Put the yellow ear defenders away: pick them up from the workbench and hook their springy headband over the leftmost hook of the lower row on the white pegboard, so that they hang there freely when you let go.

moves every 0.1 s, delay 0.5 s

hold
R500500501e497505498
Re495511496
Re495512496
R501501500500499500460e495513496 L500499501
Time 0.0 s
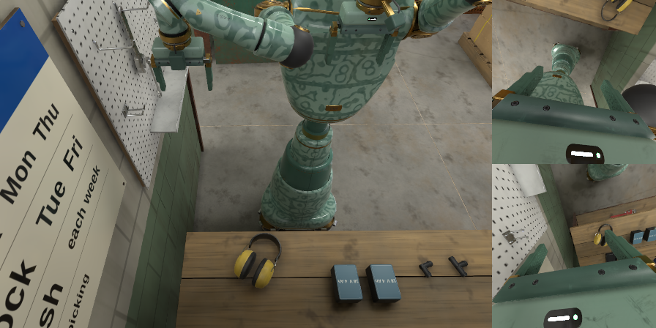C555 R467633403501600501600499501110e533606408 L568614404501600500400501499110e635578425

R505507497503496500460e502512497
R510515494505492500460e510513498
R515523491507488500482
R501500500500500500500
hold
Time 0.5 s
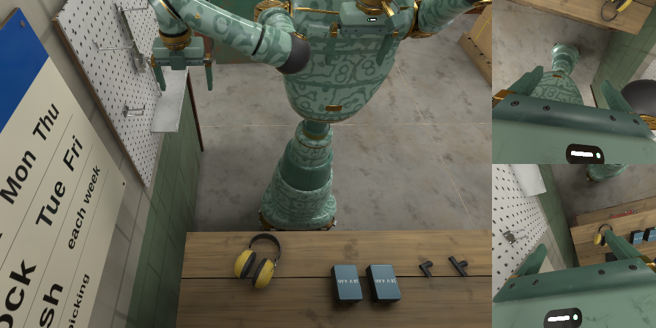C555 R467634403501600500600499501110e531610406 L568615403501600500400501499110e635578425

hold
hold
hold
R501499499 L504500499
L515500500
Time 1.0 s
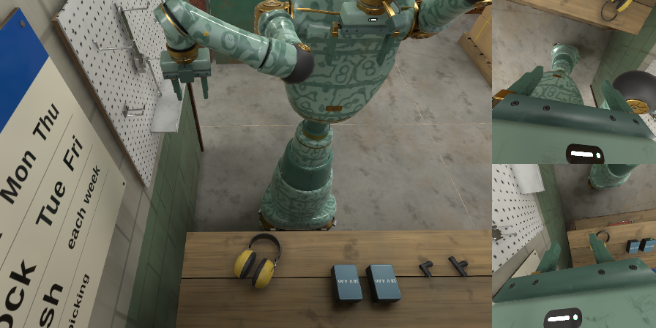C555 R470637402500600505600499507056e534616405 L568614403501600500400501499110e635578425

R500500501500499500500 L528499502
R502507499502496500500 L540499502
R504514495505492500500e505507499 L545499501
R505522491508489500500e508510499 L540500500
R506527488509486499500e509513499 L531500500
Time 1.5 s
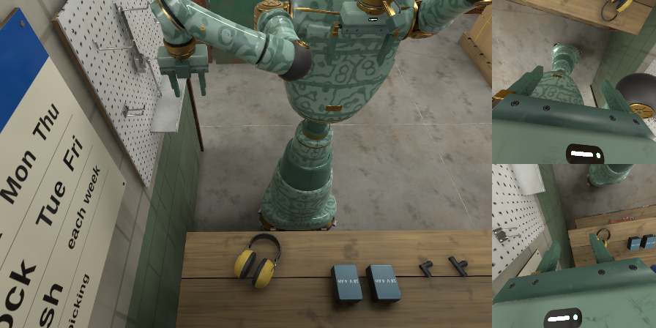C555 R469637402501600505600499507056e533614406 L569614403501600500400501499110e635578425

R507530488509485499500 L519500500
R509530488509484498500 L510499501
R512531488509483497500
R514532488509483497500
R515532487507484497500
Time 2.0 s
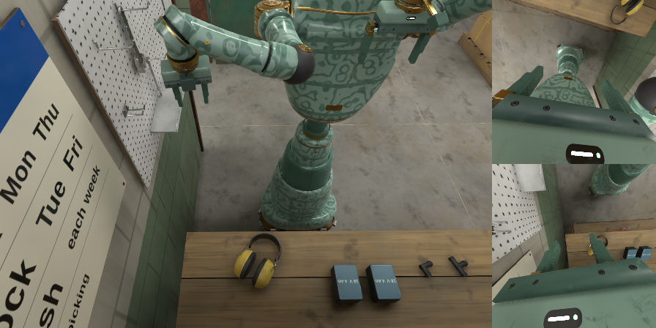C555 R471644399500599513598497520056e535617405 L589614404500600500400500499110e654578425

R516533486507484496500
R518534486506483495500
R520535486505483494500
R521535485503483494500
R522536484502482494500
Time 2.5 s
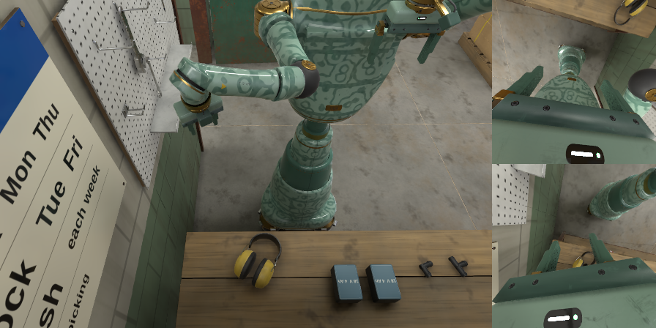C555 R477661393498596529587488547056e540628405 L593614404501600500400501499110e659578426

R523537484501482494500
R523537484499482494500
R523537484497482494500e507532510
R523537484496483495500e503539512
R523537484495483495500e502540514
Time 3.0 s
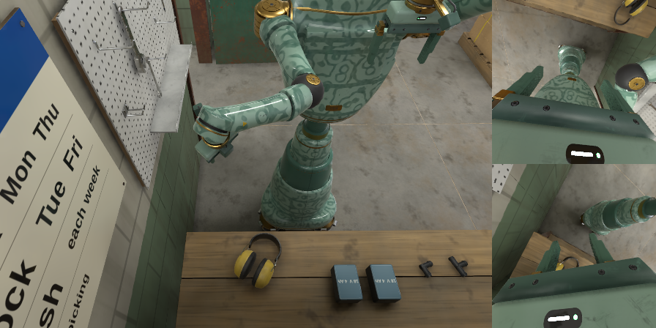C555 R487680385496593537567474570056e545639407 L593614404501600500400501499110e659578426

R522537484494483495500e501537515
R521537485492483496500e501533516
R520536485491483496500e500530517
R518535485490484497500e496532518
R516535485490484497500e491535520
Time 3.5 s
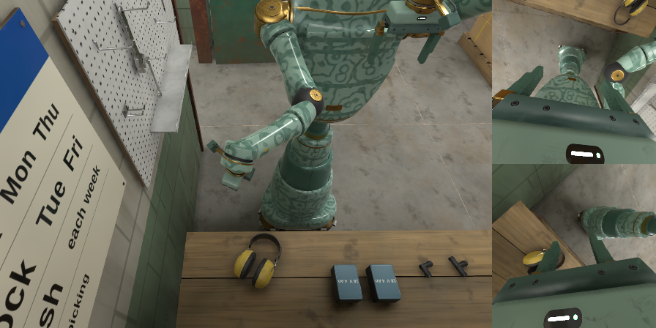C555 R499700376494594533538471588056e549654411 L593614404501600500400501499110e659578426

R515534485489485498500e488534521
R514534486489485499500e487531522
R512534487488485500500e487528522
R509534488488485500500e487525521
R506531489489486500500e488521519
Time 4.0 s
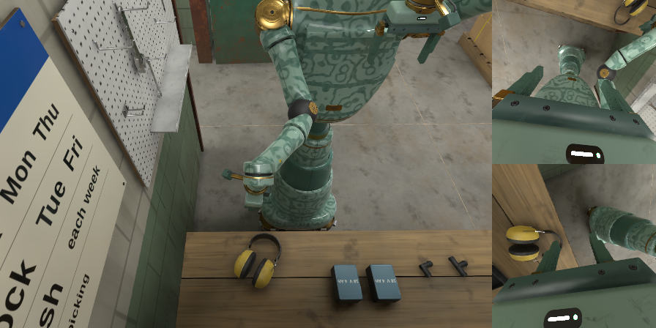C555 R510719368493598518507483598056e548672420 L593614404501600500400501499110e659578426

R504526490490488501500e490516516
R501520492492491501500e494511512
R499514495493494501500
R499507497496497501500
hold
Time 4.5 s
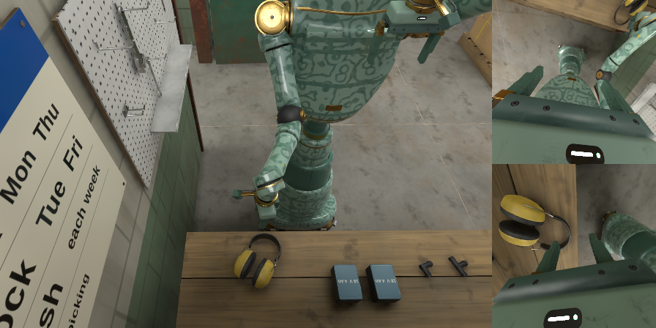C555 R516738360492600496479502598056e542687431 L593614404501600500400501499110e659578426

hold
hold
hold
R499499501
hold
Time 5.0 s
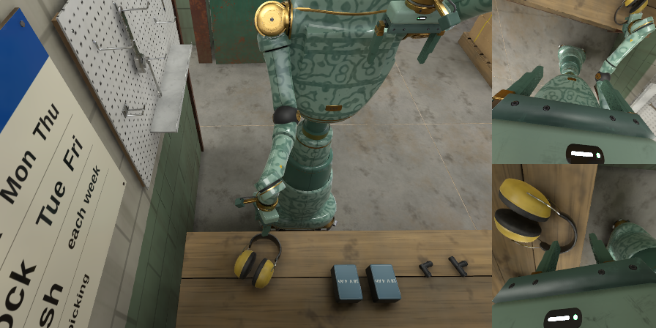C555 R517746358491599485467511594056e539692436 L593614404501600500400501499110e659578426

R499499501
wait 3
R499509499500500500490
R498519497
R497527496
R496530496
R496529496
R497525497
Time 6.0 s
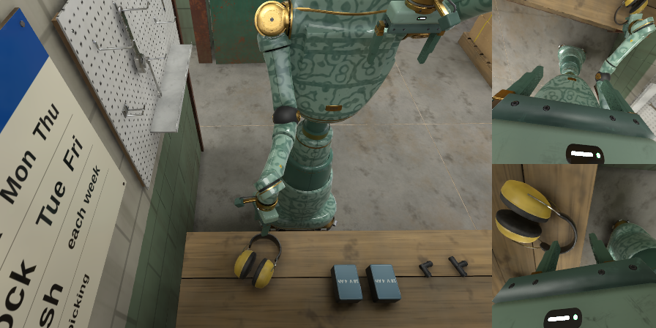C555 R517746358491598485467511594056e539692436 L593614404501600500400501499110e659578426

R499518497
R499512499
R500506499
hold
hold
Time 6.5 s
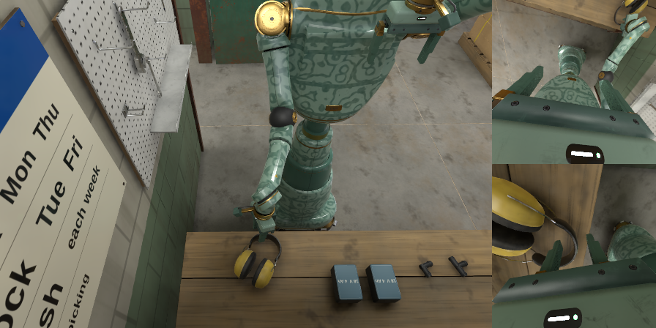C555 R515760356491599485467511594046e535691433 L593614404501600500400501499110e659578426

R500499501500500499460
R500499501500500499460
R500500501500500500471
hold
R500499500
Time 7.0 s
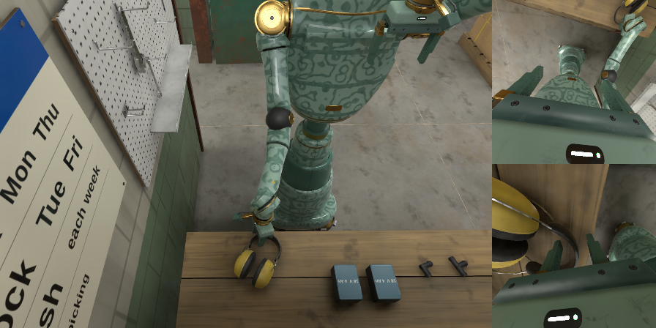C555 R515766354491598485467511594046e533689430 L593614404501600500400501499110e659578426

R500494500
R500487500
R500478499
R500471499
R500467500
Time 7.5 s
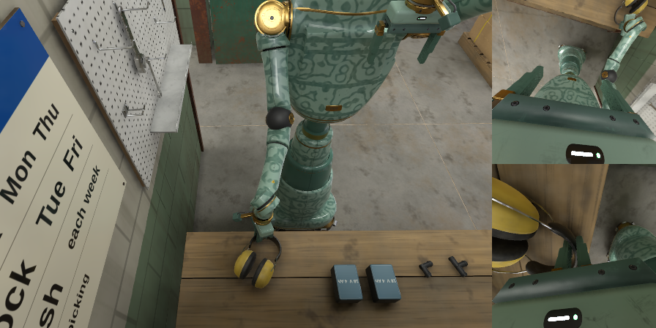C555 R515765355492599485467512594011e533689431 L593614404501600500400501499110e659578426

R500469500e504502505
R501481500
R500492500
R500498500
hold
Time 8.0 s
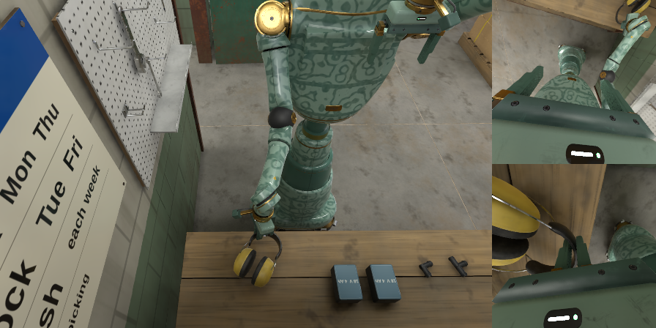C555 R515757355492599485467511594011e535690432 L593614404501600500400501499110e659578426

L501499501
hold
R497496500499498502500
R492492501500496504500
R486487502501494507500
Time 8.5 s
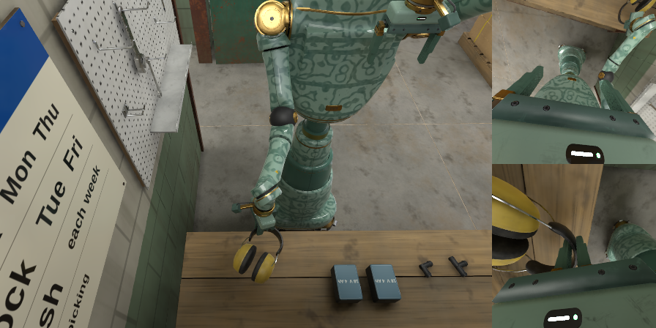C555 R515749355492599486467511594011e536690433 L593614404501600500400501499110e659578426

R481483503502492510500
R477479503503490512500
R475477503504488513500
R475475503505488513500
R475473504505489513500
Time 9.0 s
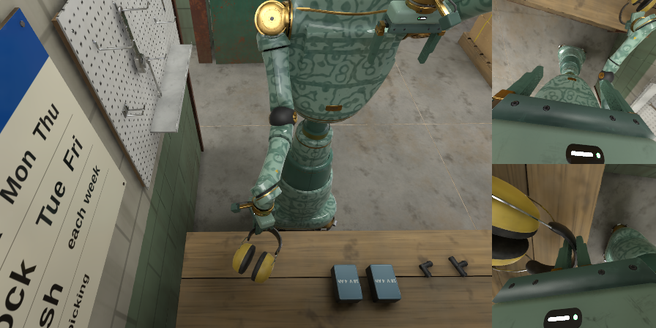C555 R513747355489598486463509592011e536691433 L593614404501600500400501499110e659578426

R476472504506489513500
R477472505506489514500
R477471505506489514500
R478471505507489513500
R478470505508490512500e489500499
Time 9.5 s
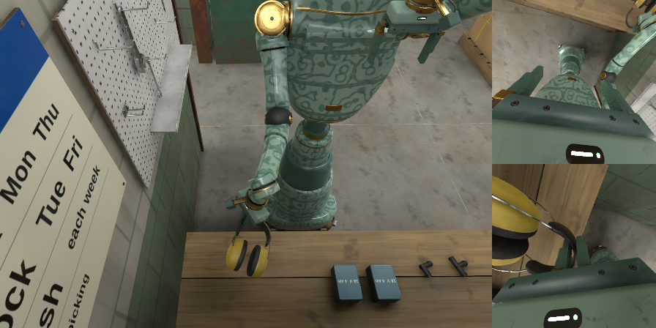C555 R500736356469595490445491583011e532691433 L593614404501600500400501499110e659578426

R479469505508490512500e490500499
R479469506508490513500
R481469506508490512500
R482469507509490512500
R483468507510490512500
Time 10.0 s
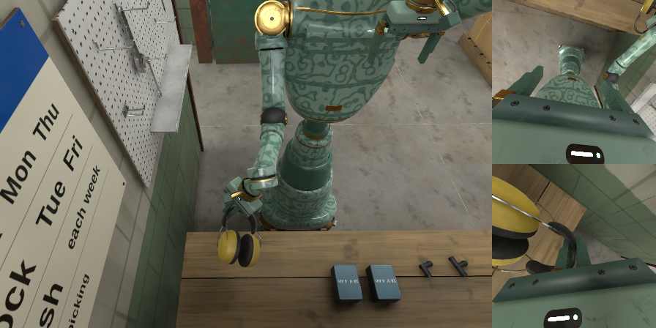C555 R488721359449586493434466567011e528691432 L593614404501600500400501499110e659578426

R483469507510491512500
R484469507510491511500
R485470508511491511500
R486470509512491510500
R486470509512492510500
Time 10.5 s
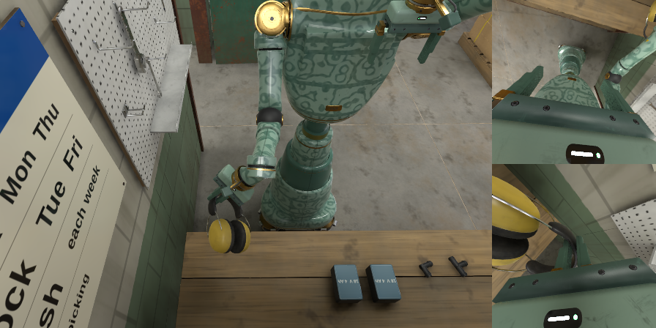C555 R477705362432573496434441546011e524691431 L593614404501600500400501499110e659578426

R486470508512492510500
R487471509513492510500
R487472509514492509500
R488473510514493508500
R488472510514493508500e494500500
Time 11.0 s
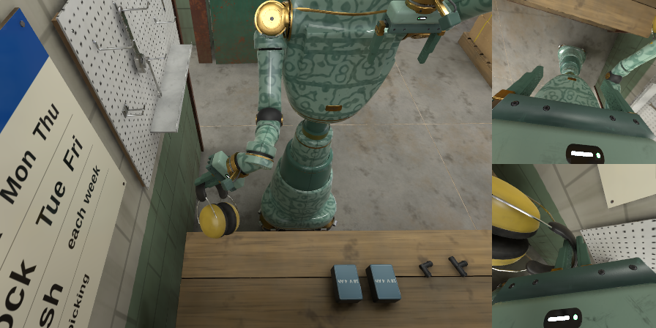C555 R469689366419559497442421520011e524690431 L593614404501600500400501499110e659578426

R488472510514493509500
R488474509514494508500
R487475509515494508500
R487474510515494507500
R488474511515494507500
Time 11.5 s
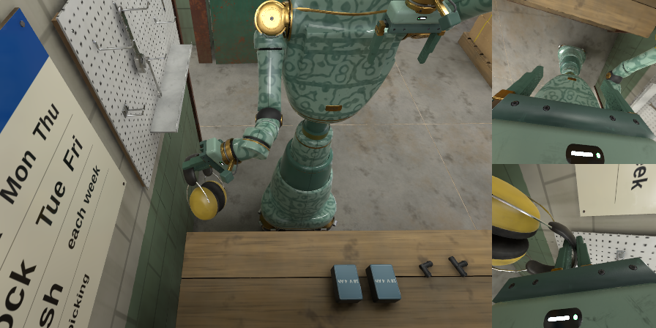C555 R461674371411545498455411490011e524690431 L593614404501600500400501499110e659578426

R488475511516495507500
R487475510516495507500
R486475510516496507500
R487477510515496506500
R489480509513497505500
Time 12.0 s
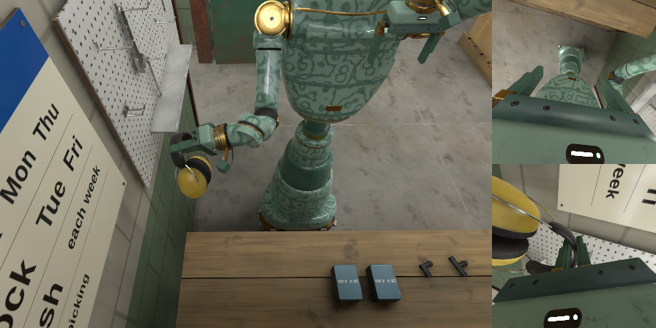C555 R454661376405532498471413460011e521690431 L593614404501600500400501499110e659578426

R492483507511497504500
R494487506508498503500
R496492504505499502500
hold
hold
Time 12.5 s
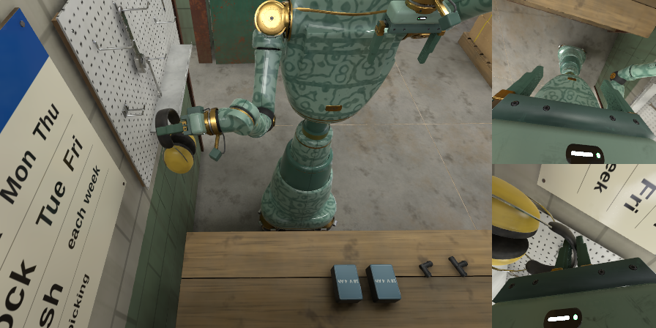C555 R447649382402521498486426434011e517689430 L593614404501600500400501499110e659578426

hold
hold
hold
hold
R501499500
hold
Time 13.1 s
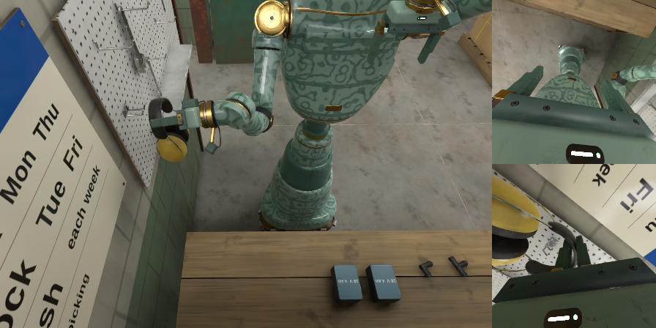C555 R445644383402517497490433426011e515689430 L593614404501600500400501499110e659578426

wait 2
R497502506501500500500
R493506511502500501500e492507510
R489508515502500501500e489509514
R487509516502501501500e489509515
R484509517502501501500
R482508515
R478505510
R476502505
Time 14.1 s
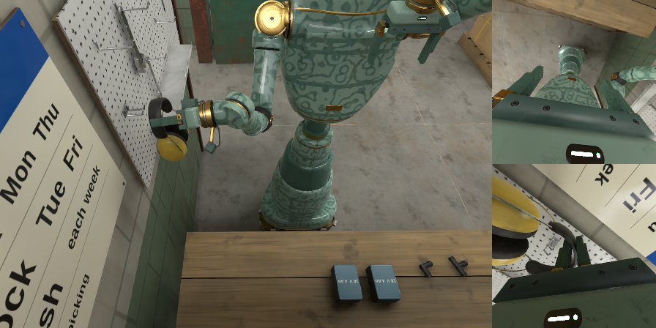C555 R444645385401517498490434426011e514690432 L593614404501600500400501499110e659578426

R475501502
R476502502
R484509502
R493517503
R498518504
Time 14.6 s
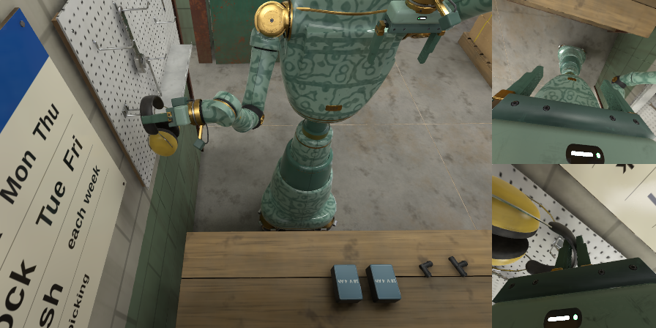C555 R434650393401516499491435424011e507694439 L593614404501600500400501499110e659578426

R500515504
R501511503501500499500
R501507502
R501503501
hold
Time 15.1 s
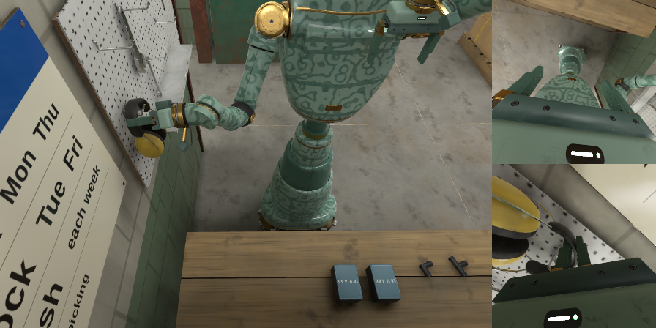C555 R424655393401516499491435424011e500694443 L593614404501600500400501499110e659578426

hold
R500500500499500500533
hold
hold
hold
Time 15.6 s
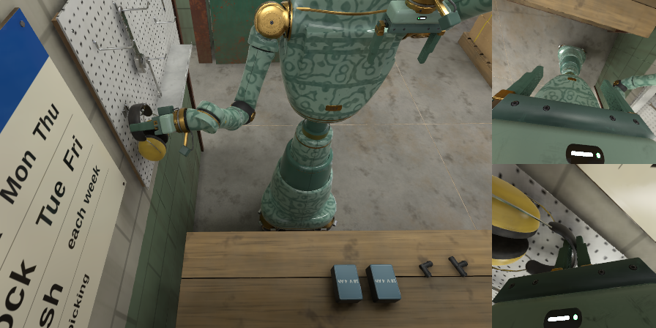C555 R424660395401516499490436424011e500697447 L593614404501600500400501499110e659578426

R504500501
R509500501
R517499500
R525499500
R533499501500500500531
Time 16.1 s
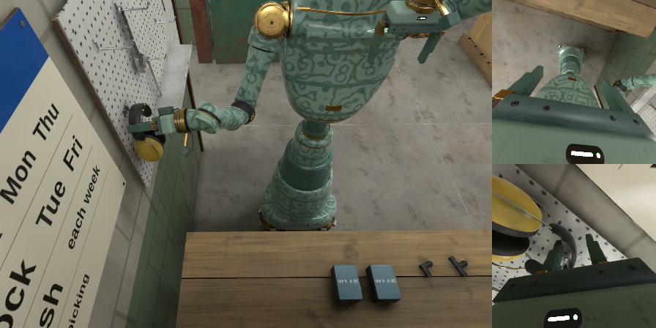C555 R424660394401516499491436424044e500697447 L593614404501600500400501499110e659578426

R539500501
R540500501
R539499500e527504500
R534499500
R527500500
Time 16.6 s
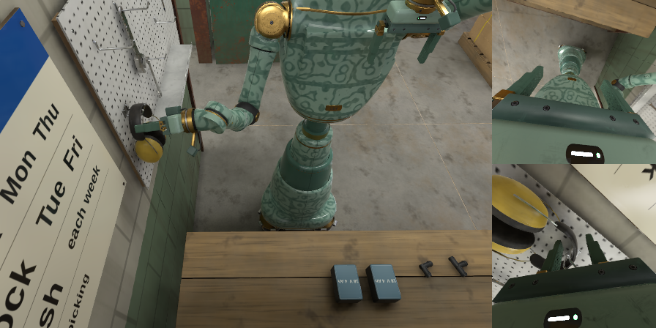C555 R431660395401516499490435424044e505698446 L593614404501600500400501499110e659578426

R518500501
hold
hold
hold
hold
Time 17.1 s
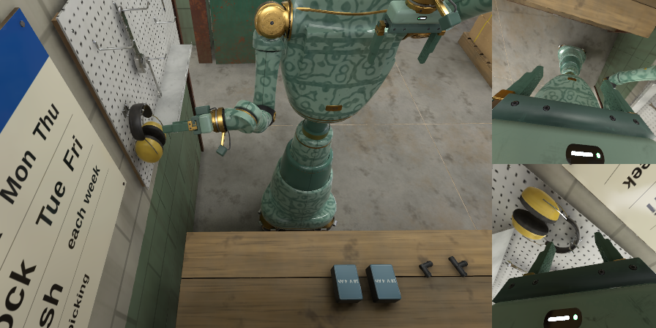C555 R451660395401516498491436424075e520700446 L593614404501600500400501499110e659578426

hold
R501499500
hold
hold
hold
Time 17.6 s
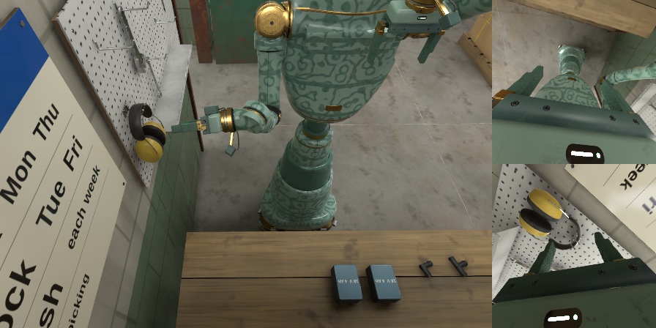C555 R455660395401516499490436424075e524700446 L593614404501600500400501499110e659578426

hold
hold
hold
hold
hold
hold
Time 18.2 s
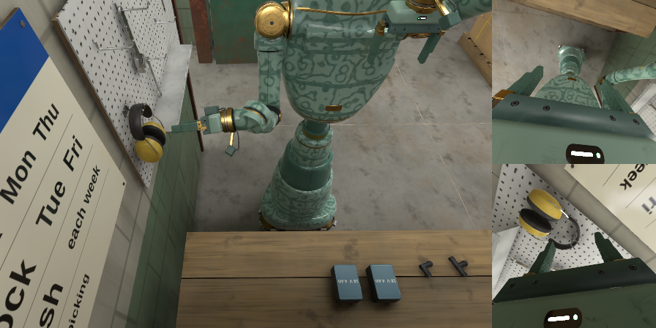C555 R456660395401516499490436424075e524700446 L593614404501600500400501499110e659578426

hold
hold
hold
hold
hold
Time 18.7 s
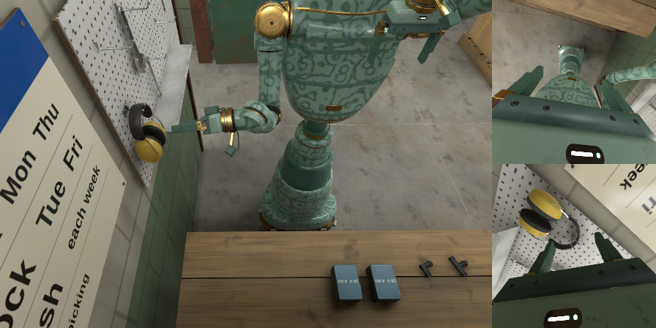C555 R456660395401516499490436424075e524700446 L593614404501600500400501499110e659578426

done
